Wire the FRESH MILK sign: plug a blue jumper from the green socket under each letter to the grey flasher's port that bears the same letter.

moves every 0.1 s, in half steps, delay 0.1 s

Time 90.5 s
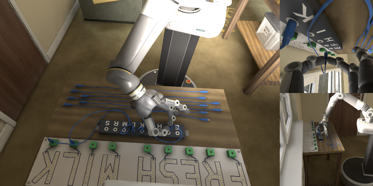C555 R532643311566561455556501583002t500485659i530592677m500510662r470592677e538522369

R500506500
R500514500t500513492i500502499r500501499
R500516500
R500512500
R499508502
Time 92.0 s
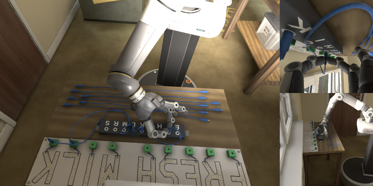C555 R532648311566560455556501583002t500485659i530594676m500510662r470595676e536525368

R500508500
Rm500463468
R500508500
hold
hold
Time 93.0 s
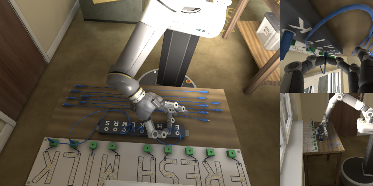C555 R531648311566561456555501583003t500484659i530594676m500511662r470595676e537525368

R505490496t500495500m500505500
R507492493t500494499i500514493m500507499r500514493
R511498491t500498499i500520489m500505499r500520489
Rt500500499m500503499r500522486
Ri500515490r500516489
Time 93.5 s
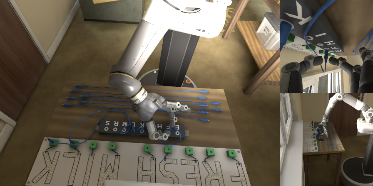C555 R534647309566561456555501584015t500479659i530611667m500518661r470612667e538524368

Ri500512491r500511491
Ri500510492r500507494
Rt500505500i500507494m500495500r500504496
R500498500
R500496500t500505500m500494500
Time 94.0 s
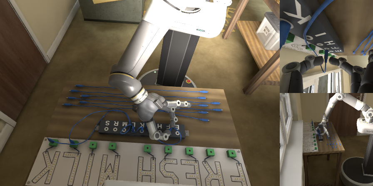C555 R533647310566561456555501583009t500482658i530624657m500515661r470624657e538524368

R500498500t500504499m500494499
R500502500t500501499m500494499
R500504500t500503497i500499501m500493496r500499501
R500504500t500512492i500494505m500480486r500496504
R500506500t500520486i500493506m500470476r500493506
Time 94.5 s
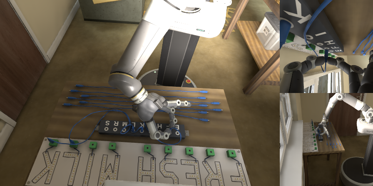C555 R534647310566561456555501583002t500485657i530624658m500511660r470624658e538524368

R500510500t500522485i500492506m500466473r500492506
R500512500i500492506r500492506
R497514500t500521486i500492506r500492506
R496516502i500492505r500492505
R497516500i500492505r500492505
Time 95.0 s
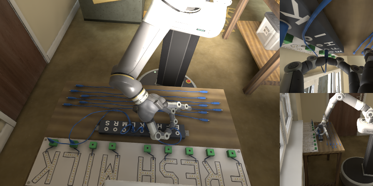C555 R534648309566561456555501583001t500486657i530611667m500511659r470612667e538525367

R497514500i500492505r500492505
R497518500i500492505r500492505
Ri500492505r500492505
Rt500521486i500491504r500491504
hold
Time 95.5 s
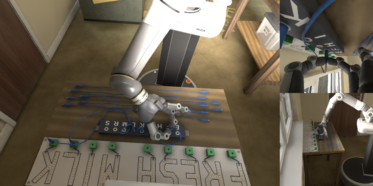C555 R534648309566561455555501583001t500486656i530599674m500511659r470600674e538526367

Ri500495502r500495502
hold
R497510500t500514490i500507497m500475482r500507497
R499504502t500501498i500520489m500494495r500520489
R497502500t500491501i500523486m500509500r500523486
R497500500t500489501i500520487m500512501r500521485
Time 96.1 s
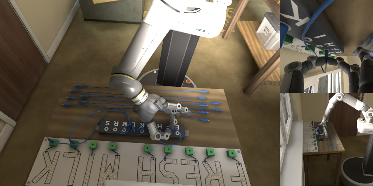C555 R534648309566561456555501583001t500486656i530602673m500510659r470602673e538525367

R496496502t500489503i500514489m500513502r500513490
R495492504t500494501m500507501r500508494
R486486510t500498501m500502501
R478476514m500499500
R473462518t500501500
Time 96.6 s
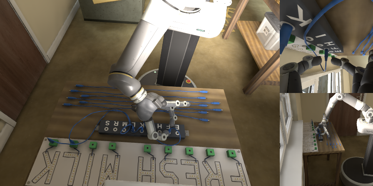C555 R532646311566561456555501583024t500475658i530624657m500523660r470625657e537524368

R475452519
R478450517
R488452511
R515454510502494501500
R545456512506488502500
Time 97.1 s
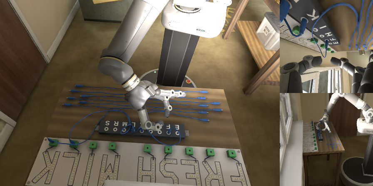C555 R526633315566561456555501584023t500476658i530625657m500522660r470624658e538513376

R581466518511484505500
R605480525514478508500
R617500528514474508500
R618518527516472509500
R610542524516470512500
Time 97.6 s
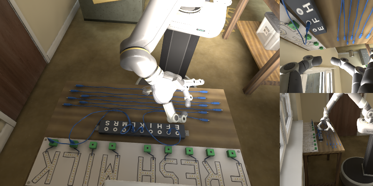C555 R552628322568569476538494592023t500476658i530625657m500522660r470624658e555504380

R597564522516468512500
R570582515513472509500
R540590509509480509500
R517578504504490505500
R506556502
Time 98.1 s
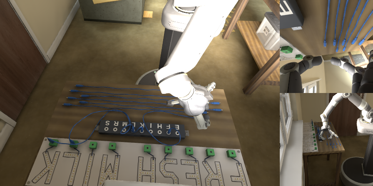C555 R572648327564577502516485598023t500476658i530625657m500522660r470624658e566516370

R499528502
R497508500
R500500500
hold
R500500500t500504500m500496500
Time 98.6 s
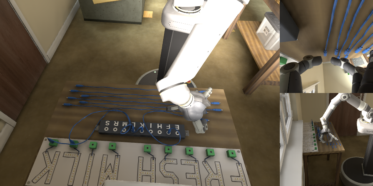C555 R573654327564577501515485598023t500476658i530625657m500522660r470624658e565519368

R499510502m500495500
R497518500t500504500m500495500
R498520499t500504500m500495500
R500516500m500495500
R500510500t500503500m500495500
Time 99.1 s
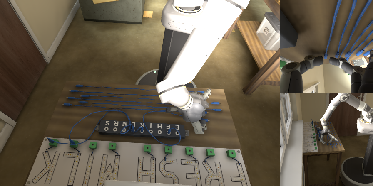C555 R572657327564577502515485598013t500480658i530625657m500517660r470624658e565521366

R500506500t500504500m500495500
R500504500t500504500m500495500
R500504500t500504500m500495500e507506497
Rt500499500m500499500
Rt500507495i500496503m500486491r500499501
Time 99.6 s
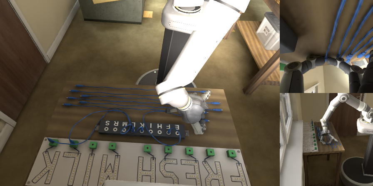C555 R572658327564577501516486598003t500484658i530625657m500511661r470624658e565523366

R500502503t500515490i500493506m500473480r500496504
R499496502t500522485i500493506m500465470r500492507
R499488502i500492506r500491507
R500478500i500492506m500466472r500492506
R500470500t500520486i500492506m500470477r500492506
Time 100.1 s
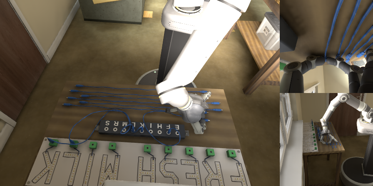C555 R572657327564577501516485598003t500484659i530618663m500510660r470617664e566522366

R502466501t500517489i500492505m500474482r500492505
R502468501t500514491i500492505m500479486r500492505
R500474500t500512492i500492505m500481488r500493504
R500484500i500492505r500493504
Ri500492504r500494503
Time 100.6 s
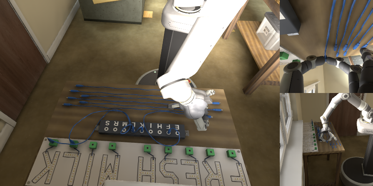C555 R572648327564577501516486598003t500484659i530605671m500510661r470605672e566515370

Ri500493503
hold
R498496499i500496502r500497501
R501470498500500503500
R505440493500498507500r500497501
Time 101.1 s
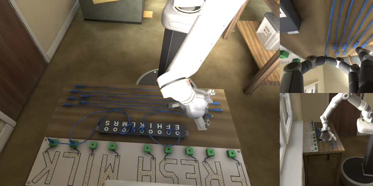C555 R572648327564577501516485598003t500484659i530596675m500510661r470599675e566515371

R513414485501496523500t500513492m500479487r500497501
R522404476504492537500t500516490m500476483
R530414467502490546500t500518488m500473480e575448570
R532434461502490550500t500521486m500468475
R533454457502492553500t500523483m500466471
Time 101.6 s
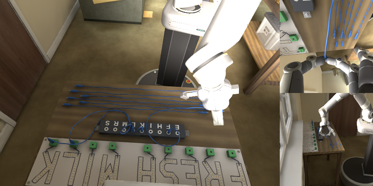C555 R577625321538592505514489598003t500484659i530594677m500510661r470594676e584499389

R535470454502492556500t500524482m500464469
R536482452501492557500
R533492453500492556500
R531504456500492556500
R528514456500492556500
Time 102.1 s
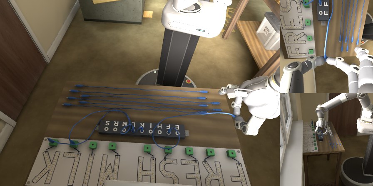C555 R584619308487599508511494599002t500484659i530594677m500510661r470594676e611511391

R528524456500494556500
R526532457498494555500
R520540461498494555500
R516548463498496552500
R514562466498498548500
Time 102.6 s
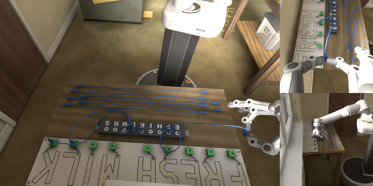C555 R590626297439579506508499600002t500484659i530594677m500510661r470594676e629544386

R507574469497498542500
R503576478499498529500
R500564490499498512500e498580489
R498540496m500465470e503544502
Rt500522484m500467473e502510504
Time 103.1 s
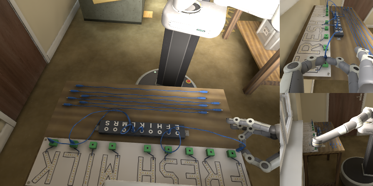C555 R591643291421561504507502600002t500484659i530594677m500510661r470594676e630571380

Rt500520486i500499500m500470476r500499501
Rt500516489i500496501m500474481r500496502
Rt500513492i500496502m500479486r500495502
Rt500512492i500499501m500481487r500498501
R500502500i500501500r500501499
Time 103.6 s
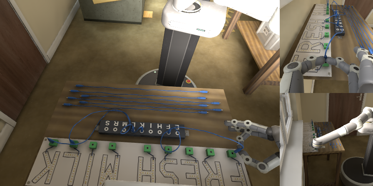C555 R591644290421561504506502600002t500484659i530591678m500510661r470592678e630571380

R502508501i500502499r500503499
R502514501
R500514500
R499510502i500502499
R500508500
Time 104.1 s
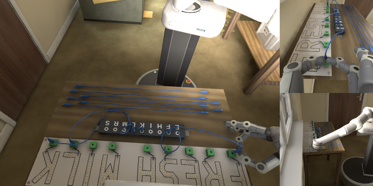C555 R592646290421561504506502600003t500484659i530593677m500510661r470594677e630572380

R500506500
R500506500
hold
R500506500t500514491m500478485r500501499
Rt500516490m500475482e511540512
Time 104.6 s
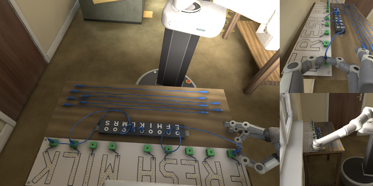C555 R592648291421561504506502600003t500484659i530594677m500510661r470594677e629573380

R500506500t500518488m500472479
R502508501t500521486m500469475
R499508502500500500500t500523483m500466471
Rt500524482m500464469
R500510500
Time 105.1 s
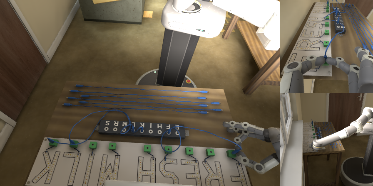C555 R592648291421561504506502600003t500484659i530594677m500510661r470595676e631578381

R499510502
hold
hold
R499506502t500517489m500474482
R499502502t500504498m500493497
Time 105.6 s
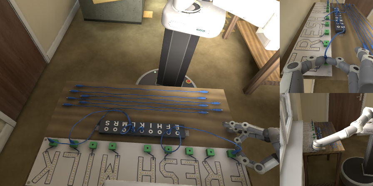C555 R592648290421561503506503600003t500484659i530594677m500510661r470595676e631578381

R502500501t500499500m500501500
R500498500t500497500m500503500
R497494500t500496500m500504500
R493490500t500494500i500504498m500507500r500504498
R488492499t500497499i500516492r500515492
